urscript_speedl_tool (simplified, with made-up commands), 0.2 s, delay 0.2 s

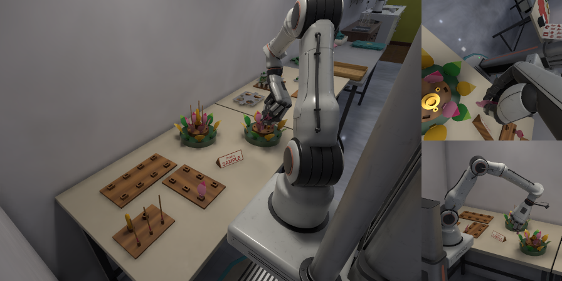R 244 530 920, -46 88 -6, 63 28 -72, 0, tips 22 56 176, 33 76 178, 9 74 178, -14 60 80, -31 59 73. Base. Camera 698, 0 57 82, 100 1 0

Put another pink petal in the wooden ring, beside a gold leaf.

speedl(in_tool([0.144, -0.014, 0.037, 0.17, 0.14, 0.41]), a=5)
rq_move(255)
set_thumb([0.000, 0.000, 0.000])
set_index([0.000, 0.000, 0.000])
set_middle([0.000, 0.000, 0.000])
set_ring([0.000, 0.000, 0.000])
set_little([0.000, 0.000, 0.000])
set_base([0.000, 0.000, 0.00])
